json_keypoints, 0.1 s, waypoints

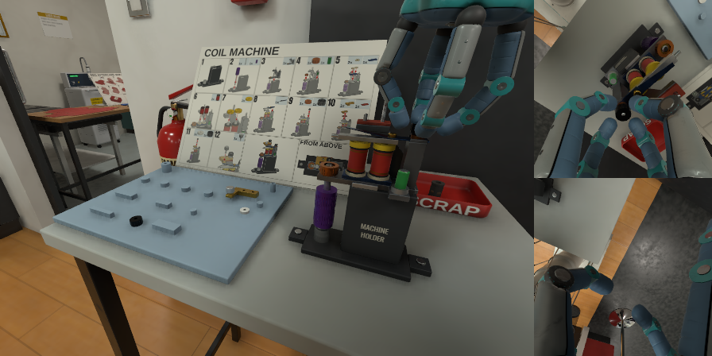R 404 -240 244, 0 -1 -100, -34 -94 1, 30, tips 0 -21 111, 94 0 111, 0 22 111, -93 0 111. L 431 -16 172, 4 7 -100, 1 100 7, 22, tips 0 18 123, 18 0 123, 0 -18 123, -18 0 123. Base. Head 22 24. Camera 162 34 214, 85 34 -41, 37 -93 0
{"right": {"points": [403.8, -239.3, 364.4, 412.0, -216.5, 244.2, 395.2, -263.4, 244.5], "thumb": [0.0, -21.5, 111.1], "index": [93.7, 0.0, 110.8], "middle": [0.0, 21.8, 111.2], "ring": [-93.3, 0.0, 111.1]}, "left": {"points": [425.7, -24.1, 291.3, 431.2, 5.1, 173.1, 430.8, -37.2, 170.2], "thumb": [0.0, 17.5, 123.0], "index": [17.5, 0.0, 123.1], "middle": [0.0, -18.3, 123.4], "ring": [-17.7, 0.0, 123.4]}, "base": [0.0, 0.0, 0.000], "head": [0.384, 0.420]}

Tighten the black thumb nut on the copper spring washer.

{"right": {"points": [403.7, -239.1, 364.5, 411.9, -216.3, 244.3, 395.1, -263.2, 244.6], "thumb": [0.0, -21.7, 111.1], "index": [96.8, 0.0, 107.8], "middle": [0.0, 21.9, 111.1], "ring": [-96.5, 0.0, 108.0]}, "left": {"points": [425.5, -23.5, 289.0, 431.0, 1.6, 170.6, 430.5, -33.1, 168.3], "thumb": [0.0, 12.5, 123.0], "index": [12.5, 0.0, 123.1], "middle": [0.0, -12.2, 123.4], "ring": [-12.7, 0.0, 123.4]}, "base": [0.1, 0.0, 0.000], "head": [0.381, 0.411]}
